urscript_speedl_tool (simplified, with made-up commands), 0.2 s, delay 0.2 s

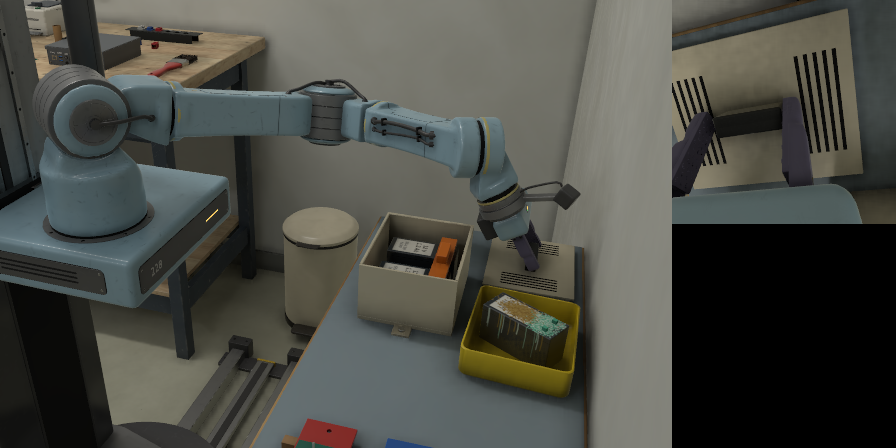R 297 513 863, 50 85 -16, -30 0 -95, 58. Camera 544, 1 47 88, 100 -1 0

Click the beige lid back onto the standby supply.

speedl(in_tool([-0.003, 0.000, 0.005, 0.00, 0.00, 0.00]), a=5)
rq_move(192)
